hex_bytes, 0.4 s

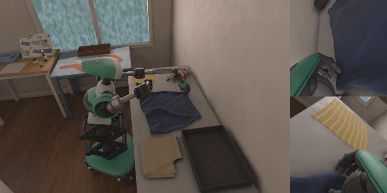R -49 1158 1514, 0 100 -1, -3 1 100, 45, tips 15 17 124, 21 77 125, 4 77 125, -13 78 122, -27 79 109. L 303 1155 1499, 25 96 14, -46 -1 89, 46, tips 15 -16 124, 21 -77 125, 4 -77 125, -13 -77 122, -28 -79 109. Base. Camera 1173, -4 62 78, 100 6 0

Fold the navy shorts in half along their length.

7FF7FE81A8008008008918008008008008008008008008008008008008008008008087FD81980A7F97FC85B800800800800800800800800800800800800800800800800800800
